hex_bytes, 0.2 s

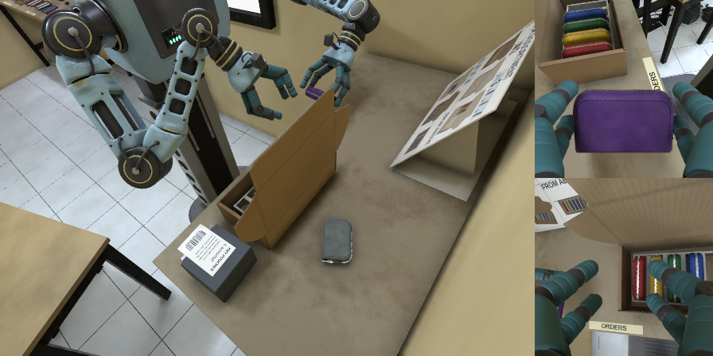R -37 417 542, 60 78 -16, -60 31 -74, 44, tips 19 -30 131, 19 30 131, -19 30 131, -19 -30 131. L 69 523 708, -58 61 -53, -64 6 77, 86, tips 19 52 133, 19 -49 134, -19 -55 132, -19 55 133. Base. Camera 659, -12 78 62, 99 16 0

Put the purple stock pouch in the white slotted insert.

7F57BC7C88108108239C58008008008008008008008008008008008009BF78B93488E9BD78B3CF800800800800800800800800800800800800800800800
